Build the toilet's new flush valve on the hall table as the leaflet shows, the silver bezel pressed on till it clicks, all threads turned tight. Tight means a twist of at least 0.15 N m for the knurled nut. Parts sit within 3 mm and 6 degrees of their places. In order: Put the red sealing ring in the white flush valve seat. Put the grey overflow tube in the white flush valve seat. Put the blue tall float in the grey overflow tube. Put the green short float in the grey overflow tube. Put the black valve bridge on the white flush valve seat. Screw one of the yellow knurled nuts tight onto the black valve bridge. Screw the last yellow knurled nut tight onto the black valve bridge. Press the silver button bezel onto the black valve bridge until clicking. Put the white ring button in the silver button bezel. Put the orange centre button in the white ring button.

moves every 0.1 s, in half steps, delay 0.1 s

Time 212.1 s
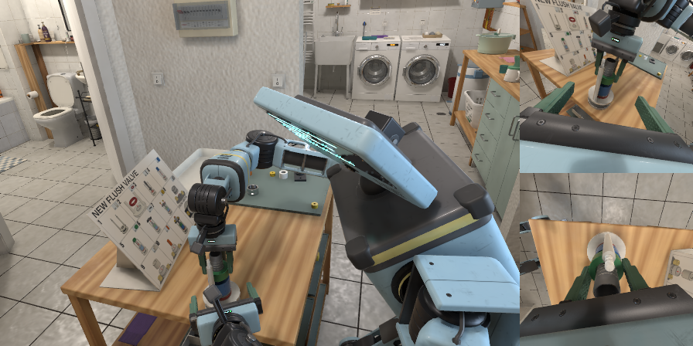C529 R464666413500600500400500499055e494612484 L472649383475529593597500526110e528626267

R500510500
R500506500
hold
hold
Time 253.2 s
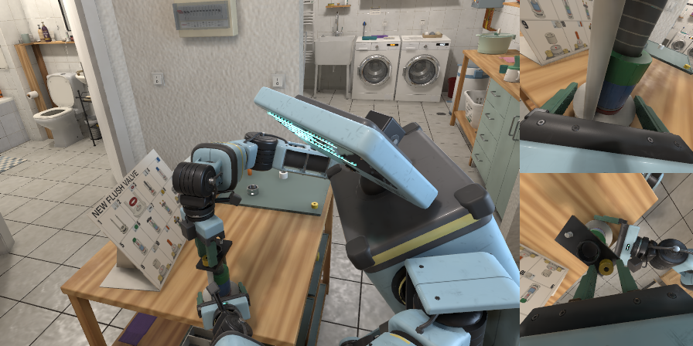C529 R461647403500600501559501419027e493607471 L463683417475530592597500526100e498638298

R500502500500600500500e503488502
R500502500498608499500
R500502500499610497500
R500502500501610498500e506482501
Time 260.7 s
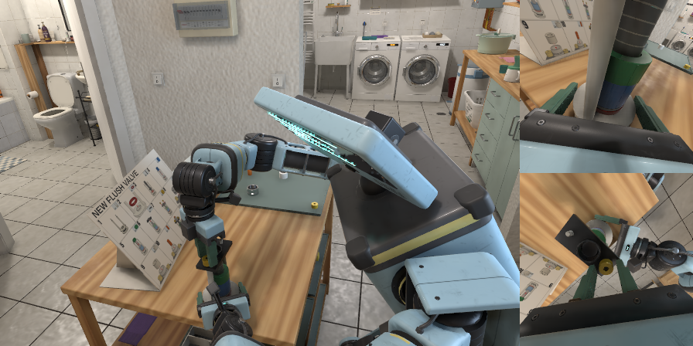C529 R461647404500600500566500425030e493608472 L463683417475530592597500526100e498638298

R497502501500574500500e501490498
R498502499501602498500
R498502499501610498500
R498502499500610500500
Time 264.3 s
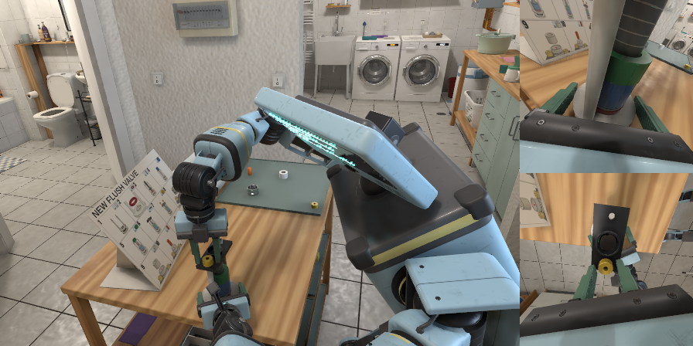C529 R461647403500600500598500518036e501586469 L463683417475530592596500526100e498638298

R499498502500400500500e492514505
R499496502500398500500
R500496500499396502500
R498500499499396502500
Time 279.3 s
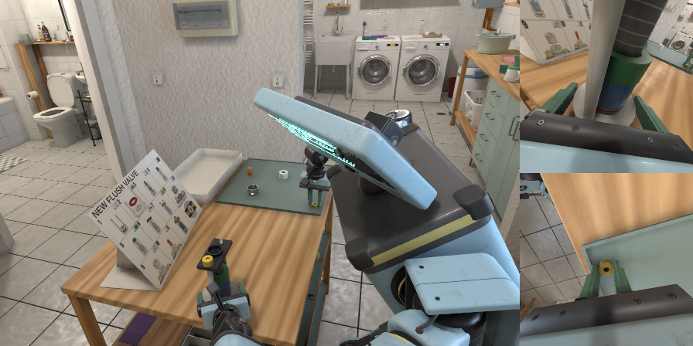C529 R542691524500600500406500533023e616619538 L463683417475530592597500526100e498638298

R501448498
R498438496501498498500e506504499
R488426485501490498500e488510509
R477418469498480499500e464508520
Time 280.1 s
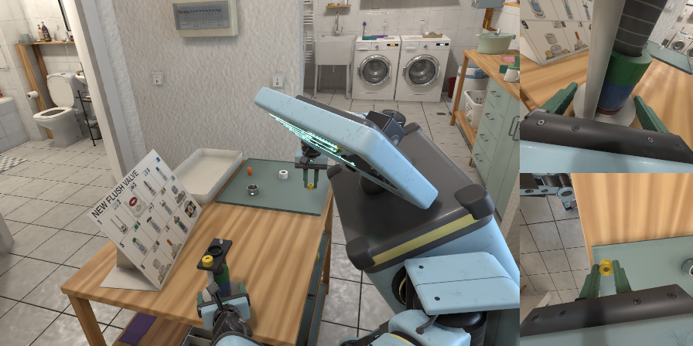C529 R534663513499600501401499510023e601621545 L463683417475530592597500526100e498639297

R454450441498462499500
R456452442500462500500
R457460440500462500500
R456468442498462499500
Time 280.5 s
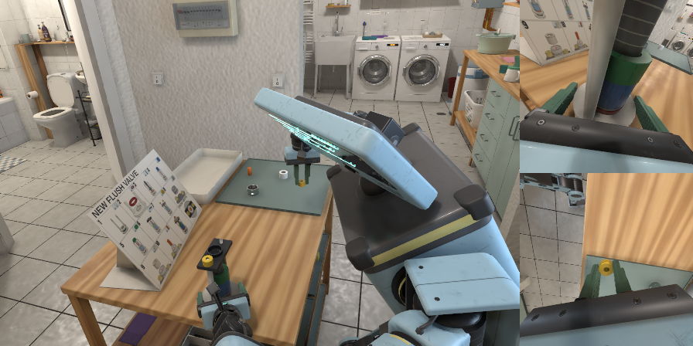C529 R524652501499600501402500481023e575623550 L463683417475530592597500526100e498639297

R456476442498462499500
R456480442500462500500e386502484
R456486442500464500500e394498474
R456490442500464500500e403498471
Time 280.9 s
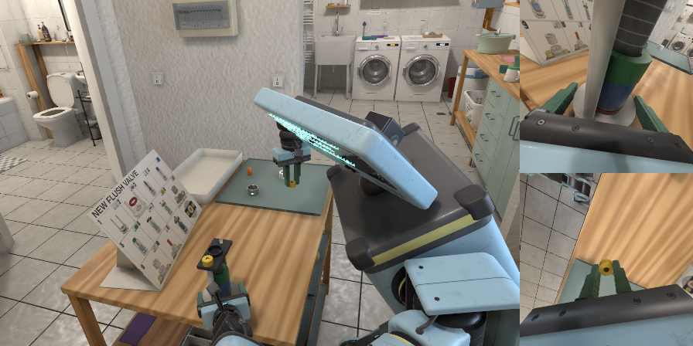C529 R515646488500600500411500454023e550624546 L463683417475529592597500526100e498639297

R456492442500464500500e414488468
R456494442500462500500e427476467
R456498442499462502500e438470467 Le499502502
R456500442499462502500e445466464
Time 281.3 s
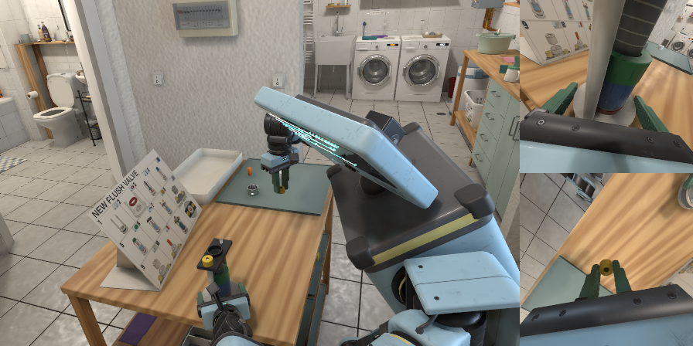C529 R505645475500600500427501431023e533620539 L463683417475529592597500526100e498639297

R457498443500464500500e448466463
R455498444500464500500e451464461
R455498444499462502500e454468457
R456494442499462502500e451476453
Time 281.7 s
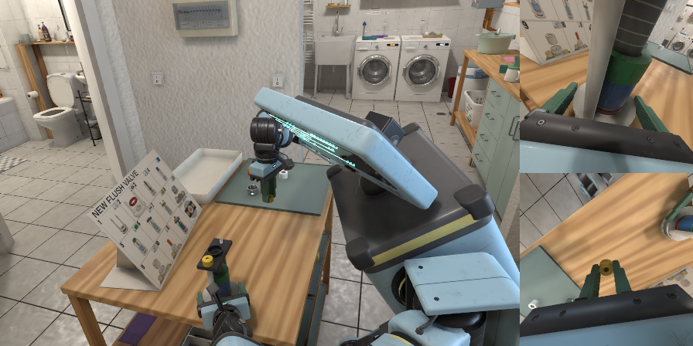C529 R496645463500600501449501414023e521612529 L463683417475529592597500526100e498639297

R456492442499464502500e452478449
R456490442500464500500e457472448
R456486442500462500500e460474447
R457484443497462501500e461484445
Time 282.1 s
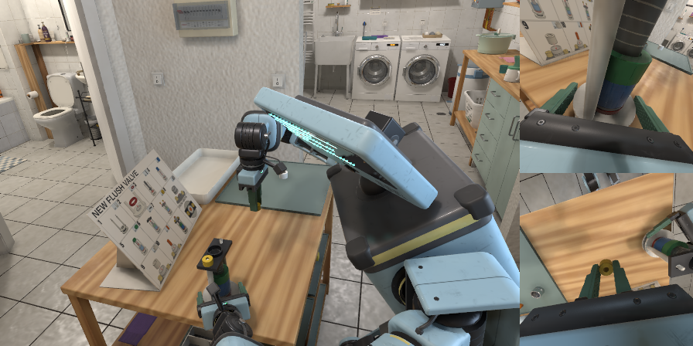C529 R487643450500600501476501403023e511607518 L463683417475529592596500526100e498639297

R457482443497464501500e465482446
R456480442499464502500e470472442
R456478442501462503500e474468439
R456478442500464500500
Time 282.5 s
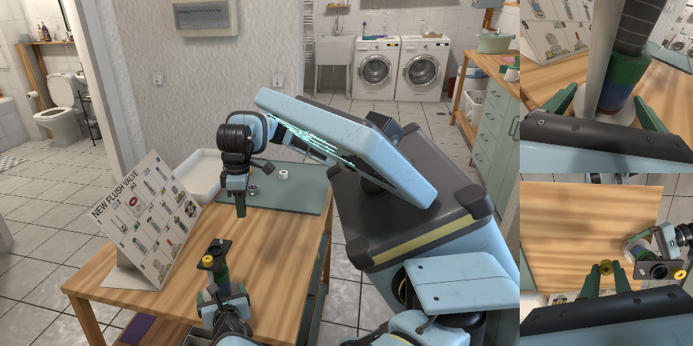C529 R477638437500600500504500400023e504601505 L463683417475529592597500526100e498639297

R458480446500466500500e477482439
R462484451499468502500e487472445
R469492462499474502500
R476502471499480502500
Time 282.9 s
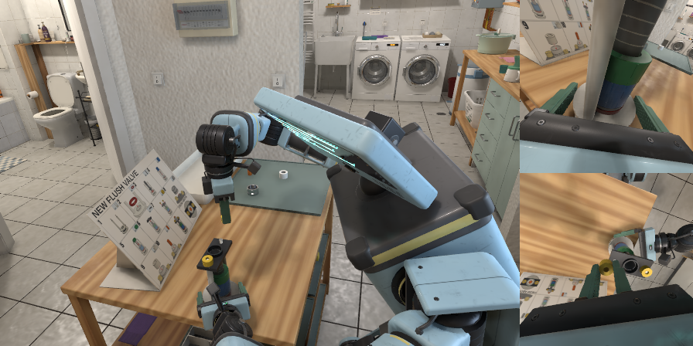C529 R469634426500600500529500404023e500597493 L463683417475529592597500526100e498639297

R484518483500488500500
R494526494
R498520499
hold
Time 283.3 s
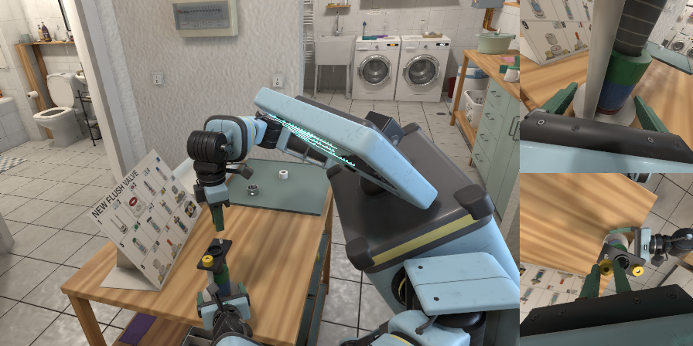C529 R466638423500600500536500407023e499599490 L463683417475529592596500526100e498639297

R500500500
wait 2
R497504501
R497508501
R500510500
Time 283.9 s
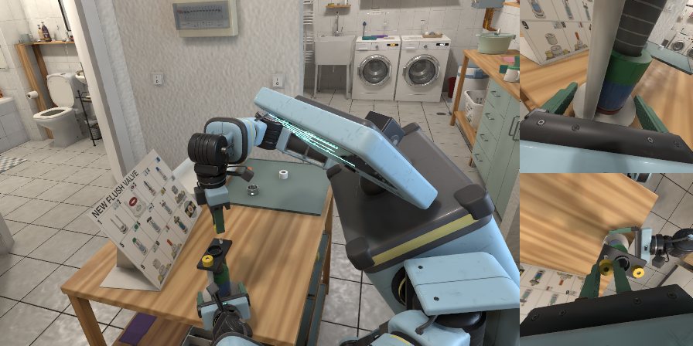C529 R466639423500600500536500407023e499600491 L463683417475529592596500526100e498639297

R500510500
R500512500
R498512499
R497512501
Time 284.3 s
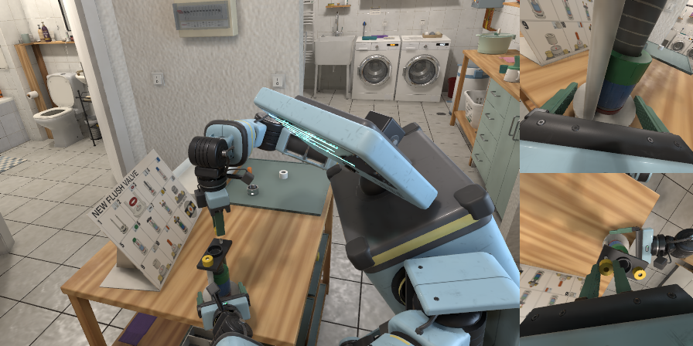C529 R466641423500600500536500407023e498601491 L463683417475529592597500526100e498639297

R499512502
R500512500
R500510500
R500510500
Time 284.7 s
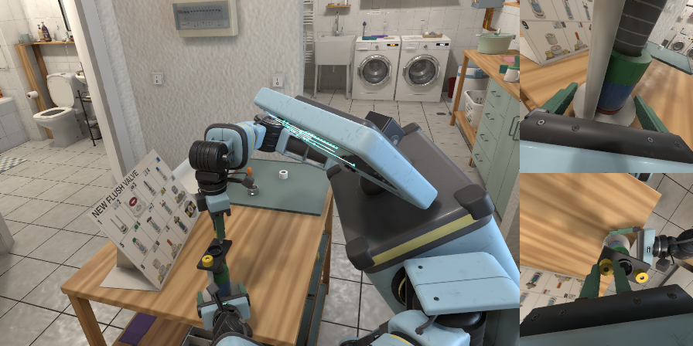C529 R466643423500600500536500407023e498602491 L463683417475529592597500526100e498639297

R497510501
R497512501
R500512500
R500512500
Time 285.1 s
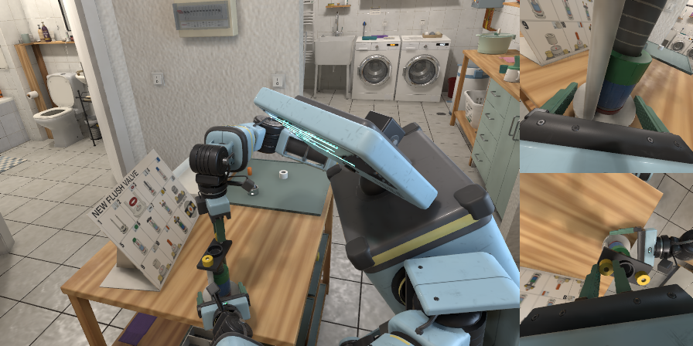C529 R466646423500600500536500407023e498603492 L463683417475529592596500526100e498639297

R499510502
hold
hold
R498504499500546500500e503490499
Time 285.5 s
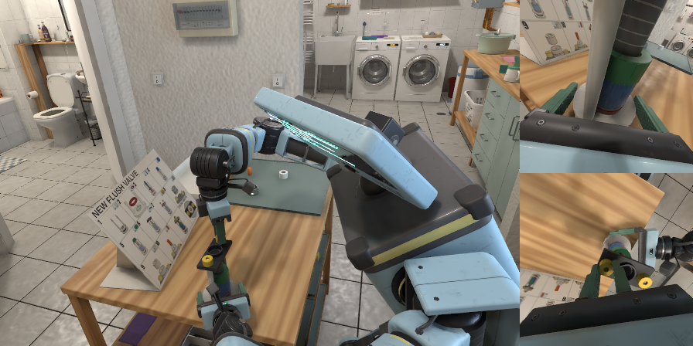C529 R466647423500600500536500407023e498604492 L463683417475529592597500526100e498639297

R500504500500592500500
R500504500500610500500e507478500
R498502499499612497500
R498502499499610497500
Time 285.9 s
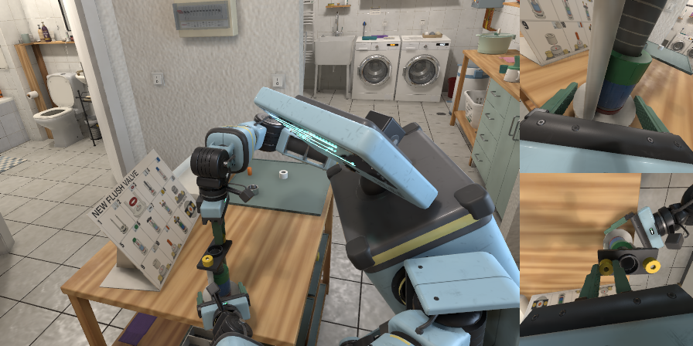C529 R466647423500600500472500404023e499600492 L463683417475529592597500526100e498639297

R498502499498610499500
R498502499500612500500e508478498
R498502499499612497500
R499502497499610497500
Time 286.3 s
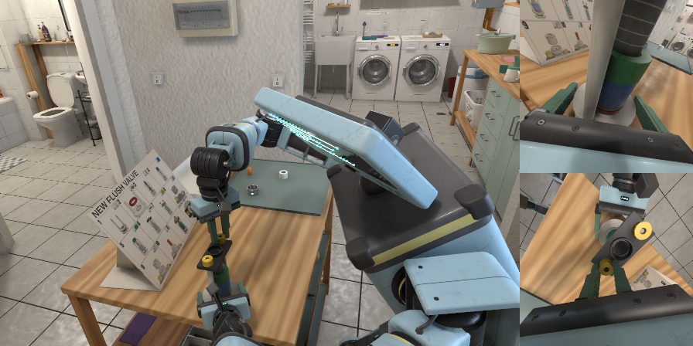C529 R466647423500600500410500456023e501596492 L463683417475529592596500526100e498639297

R499502497499610497500e509476494
R499502497499610497500
R499502497499610497500
R499502497499610497500
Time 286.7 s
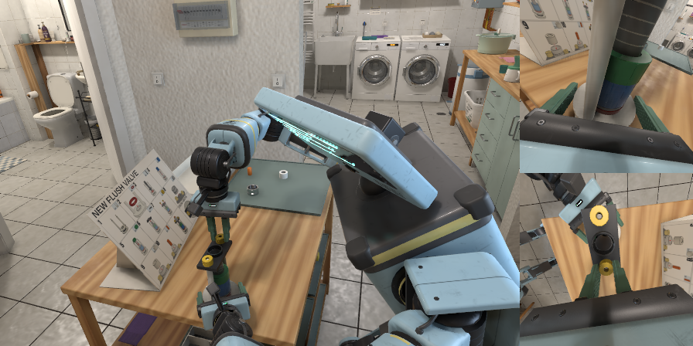C529 R466647423500600500407500537023e503591491 L463683417475529592596500526100e498639297

R499502497499610497500e511474490
R499502497499610497500
R498502499499610497500
R498502499499612497500e514472490
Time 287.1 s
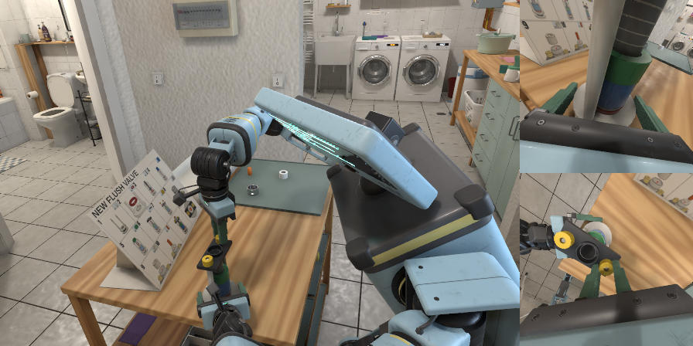C529 R466647423500600500464499593023e505585489 L463683417475529592596500526100e498639297

R498502499499612497500
R498502499498610499500
R498502499498610499500
R498502499499610497500e516470482
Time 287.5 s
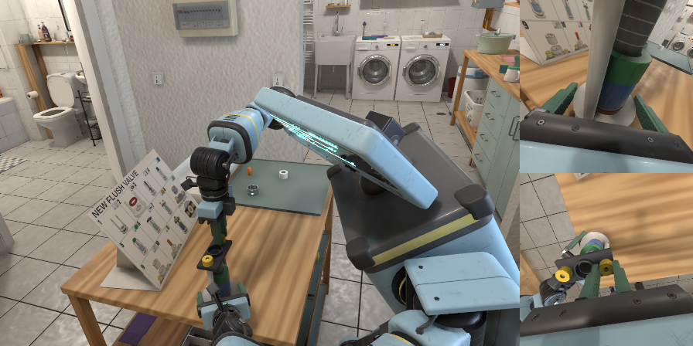C529 R466647423500600500546500589023e508579486 L463683417475529592596500526100e498639297

R498502499499610497500
R498502499501610498500
R498500499501602498500
R498500499500564500500
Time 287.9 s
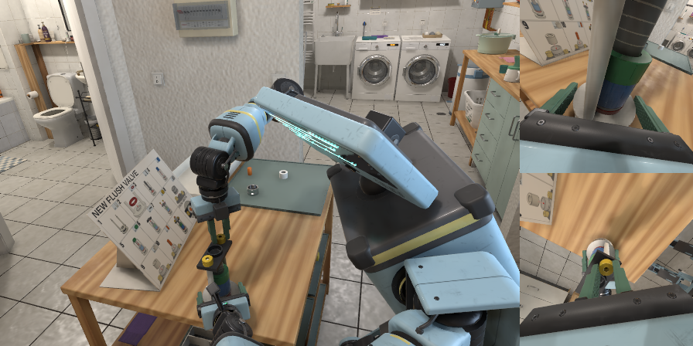C529 R466647423500600500596500527023e512573482 L463683417475529592596500526100e498639297

hold
hold
hold
R500500500500500500513
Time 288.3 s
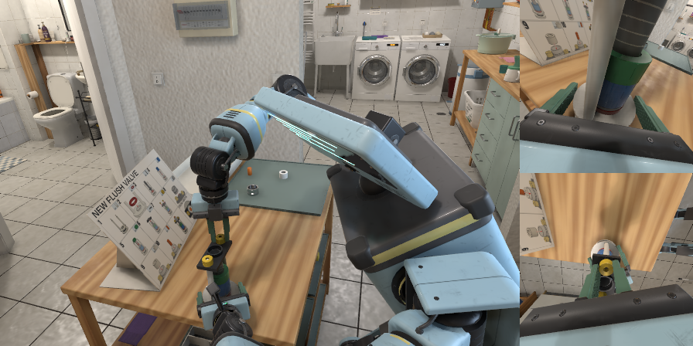C529 R466647423500600500600500508023e513572481 L463683417475529592596500526100e498639297

hold
hold
hold
R498500499499476497500e487520513
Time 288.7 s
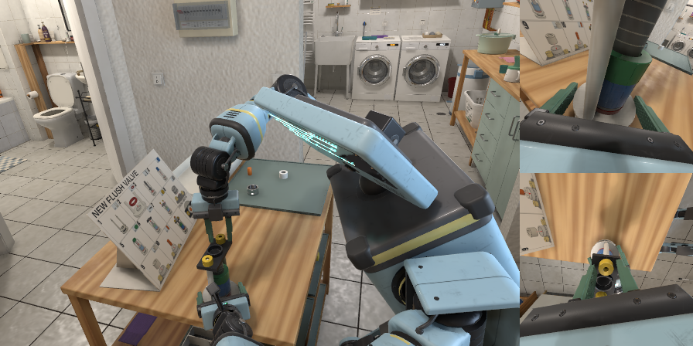C529 R466647423499600500600501508036e513572481 L463683417475529592596500526100e498639297

R500498500500432500500e464558539
R499498502500402500500e451588552
R498496503499396502500
R497498501499394502500
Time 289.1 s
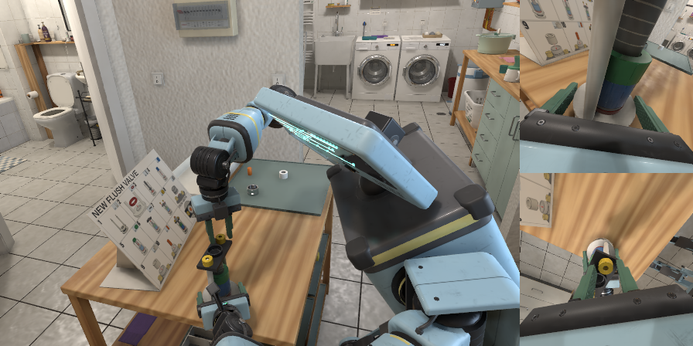C529 R466646423500600500581500558036e505586489 L463683417475529592596500526100e498639297

R500498500502394501500
R497500501502394501500
R498500499499394502500
R500500500499394502500
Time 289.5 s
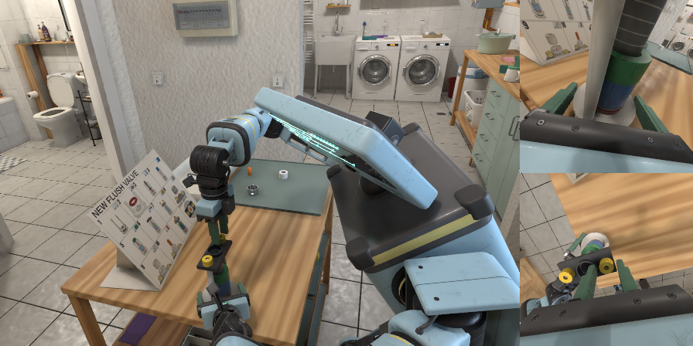C529 R466646423500600500515500599036e502592491 L463683417475529592596500526100e498639297

R500500500500392500500
R500500500500392500500
R500502500500394500500e493518503
R499502502499394502500e497506501
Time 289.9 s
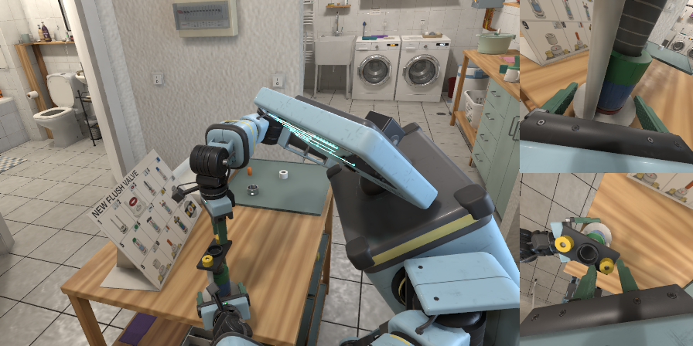C529 R466646423500600500439500579036e500597492 L463683417475529592596500526100e498639297

R497500501499392502500
R497500501499392502500
R500502500500394500500e494514499
R500500500502394501500
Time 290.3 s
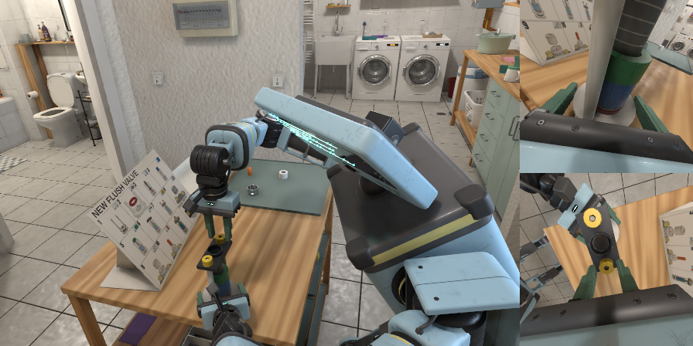C529 R466646423500600500401500511036e499599492 L463683417475529592596500526100e498639297

R500500500499392502500
R500500500499392502500
R497500501500394500500e496514500
R498500499502394501500
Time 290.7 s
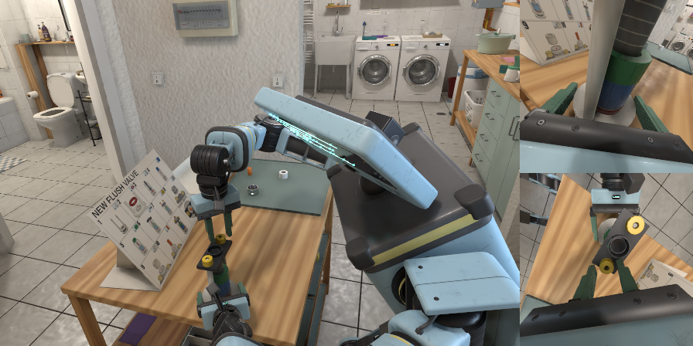C529 R466646423500600500424500435036e498603492 L463683417475529592596500526100e498639297

R498502499499392502500
R500504500500392500500
R499504502502394501500e497512501
R500504500499394502500
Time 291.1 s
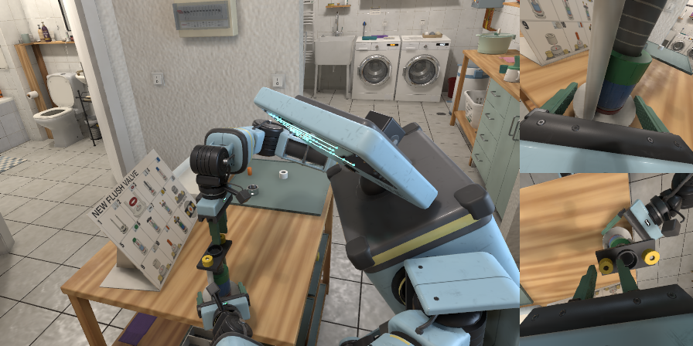C529 R466646423500600500494500400036e497607492 L463683417475529592596500526100e498639297

R500504500499392502500
R499504502500416500500
R498502499500460500500
hold
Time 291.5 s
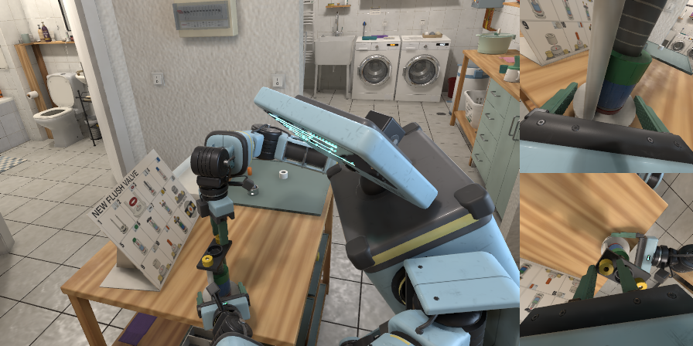C529 R466646423500600500557500418036e496610492 L463683417475529592596500526100e498639297

hold
hold
R499500502500546500477e503488502
R499500502501592498500
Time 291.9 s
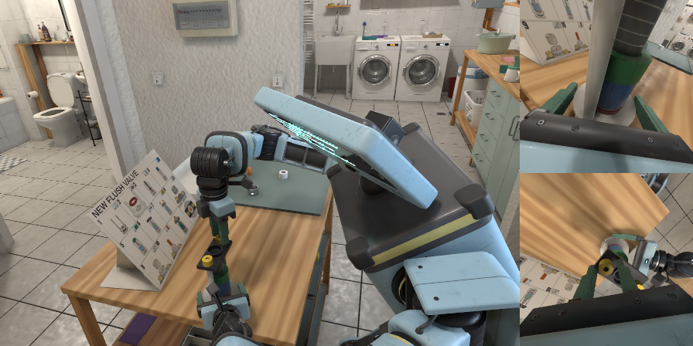C529 R466647423500600500547500412029e496609492 L463683417475529592596500526100e498639297

R500500500501610498500
R500500500501610498500
R500502500501610498500e506480501
R500502500501610498500
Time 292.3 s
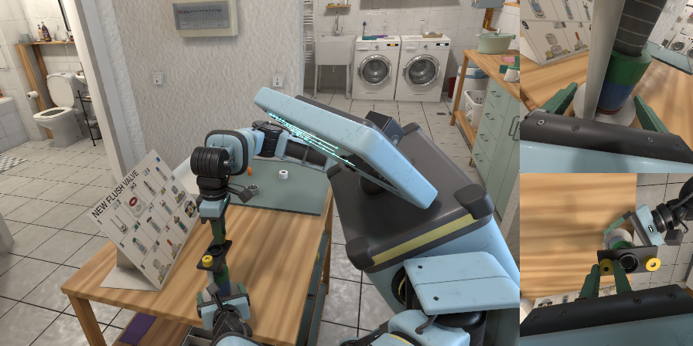C529 R466647423500600500467500406024e497605492 L463683417475529592597500526100e498639297

R500502500501610498500
R500502500499612497500
R500502500499612497500
R500502500499610497500e506482499
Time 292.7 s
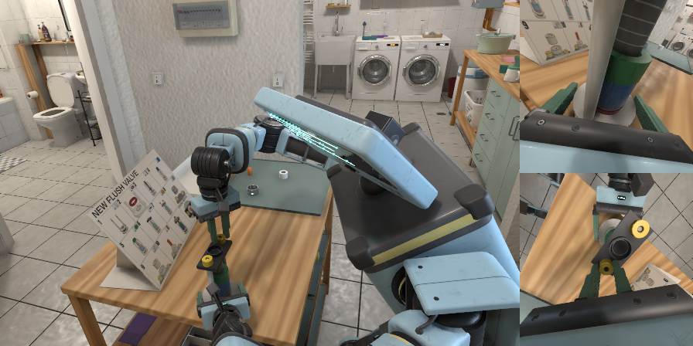C529 R466647423499600500408499461024e498602492 L463683417475529592597500526100e498639297

R500502500499610497500
R500502500499610497500
R500502500500610496500e508476495
R500502500500610496500
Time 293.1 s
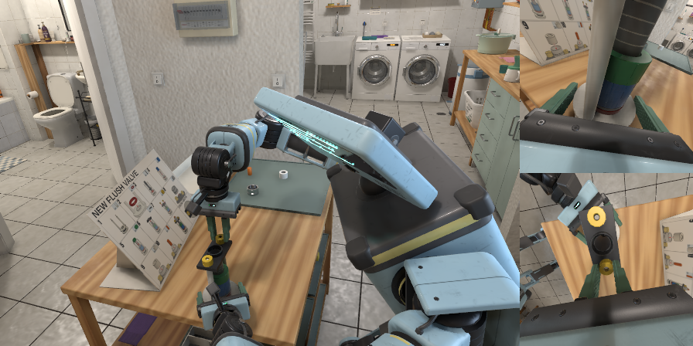C529 R466647423499600500409499542024e500597492 L463683417475529592597500526100e498639297

R500502500499610497500
R500502500499612497500
R500502500499612497500
R500502500499610497500
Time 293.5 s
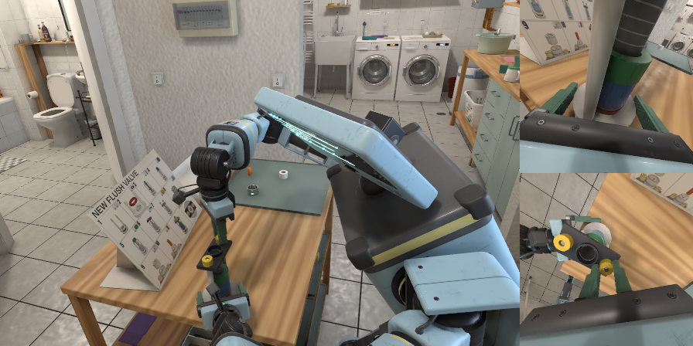C529 R466647423500600501470499595024e502593491 L463683417475529592597500526100e498639297

R500502500498610499500e510476495
R500502500498610499500
R498502499498610499500
R498502499498610499500e511474493
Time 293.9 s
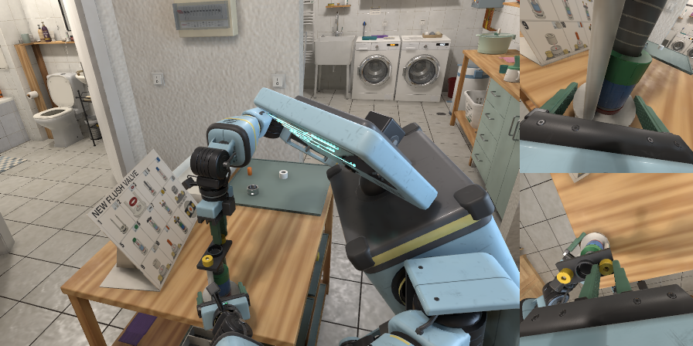C529 R466647423500600501550500586024e504588490 L463683417475529592597500526100e498639297

R501502498498610499500
R499502497498608499500
R498502499498598499500e503496499
R498502499498582499500
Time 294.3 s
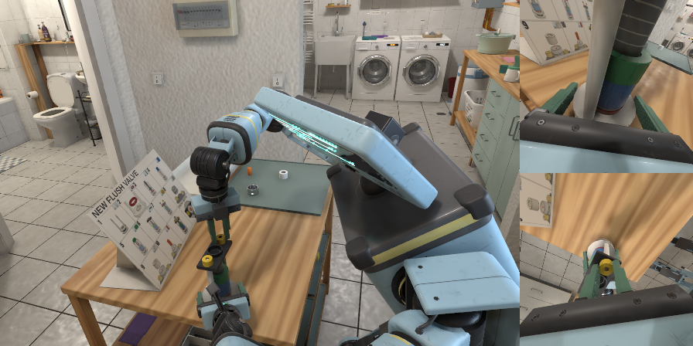C529 R466647423500600500597500525024e506584488 L463683417475529592597500526100e498639297

R500502500498548499500
R500502500500516500500
hold
hold
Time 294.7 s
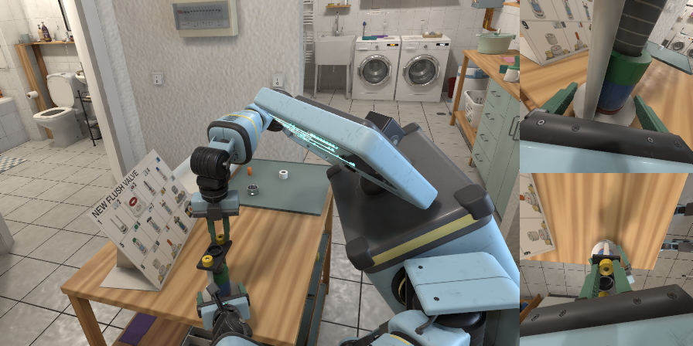C529 R466647423500600500600500503024e506583488 L463683417475529592597500526100e498639297

R498502499498500499512
hold
hold
R500500500
R500500500500492500500
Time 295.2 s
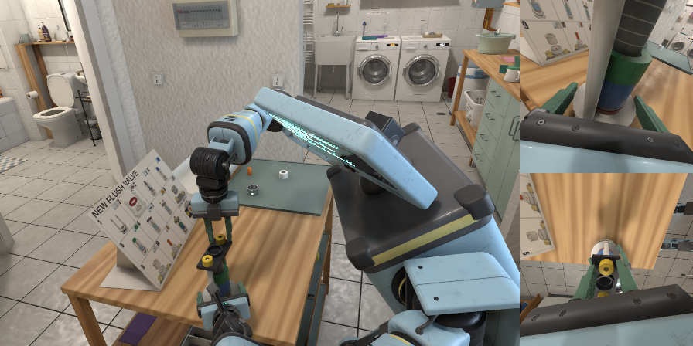C529 R466647423500600500600500503036e506584488 L463683417475529592597500526100e498639297

R500498500500456500500
R498496499500418500500
R497496501502400501500
R499496502501398503500
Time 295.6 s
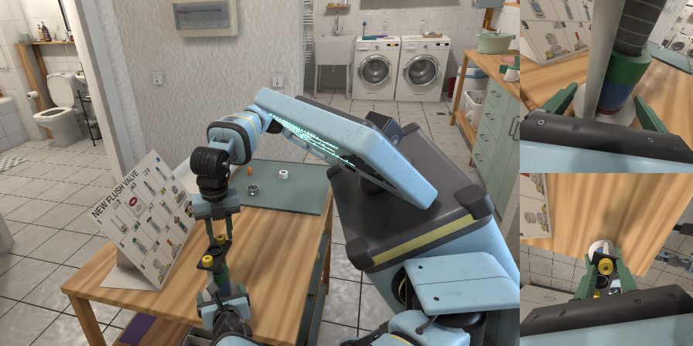C529 R466646423500600500590500543036e504587489 L463683417475529592596500526100e498639297

R499498502499398502500
R499500502500398500500
R500500500500398500500e492518502
R498500499499396502500
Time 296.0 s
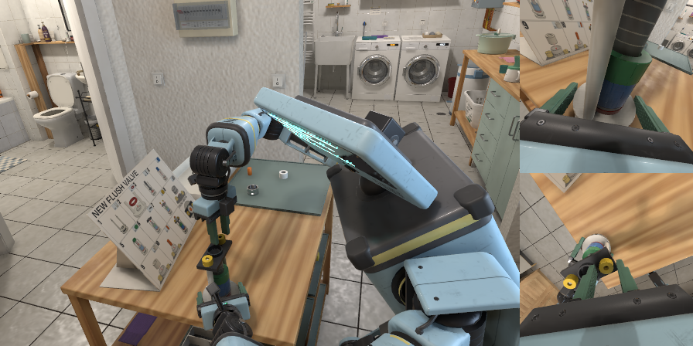C529 R466646423500600500534500594036e502592491 L463683417475529592597500526100e498639297

R498500499499396502500
R499502502500398500500
R499500502500398500500e494514501
R500500500499398502500
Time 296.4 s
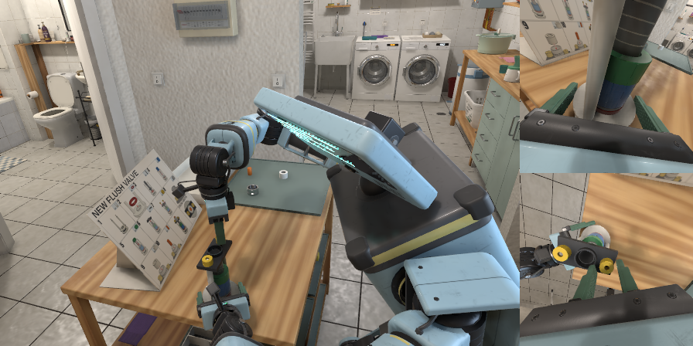C529 R466646423501600500459500591036e500597492 L463683417475529592597500526100e498639297

R500500500499398502500
R500502500499396502500
R497500501501396503500
R498500499502396501500e495512497
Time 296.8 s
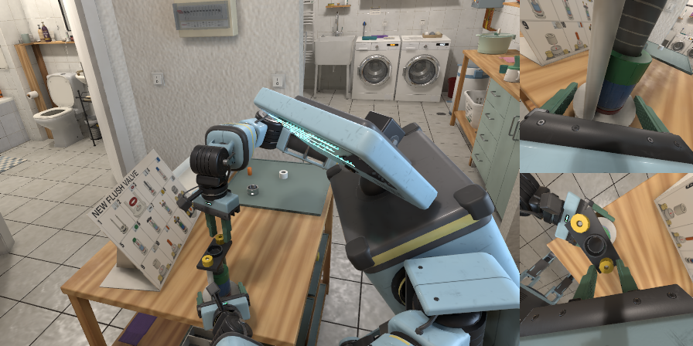C529 R466646423500600500406500535036e499601492 L463683417475529592596500526100e498639297

R498500499500398500500
R500500500500398500500
R499502502499398502500
R500500500499398502500e496512500
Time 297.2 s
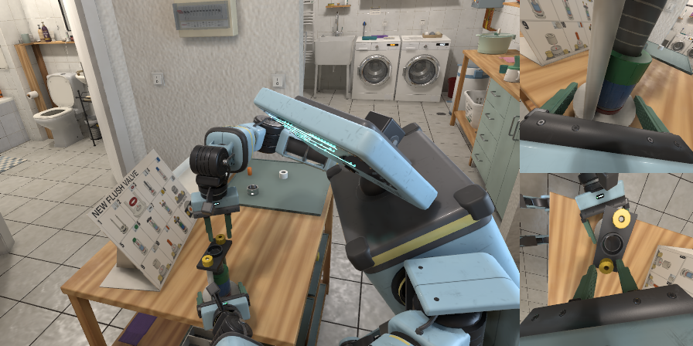C529 R466645423500600500408500460036e498605492 L463683417475529592596500526100e498639297

R500500500500396500500
R498500499500396500500
R497504501500398500500
R499502502501398503500e497510498
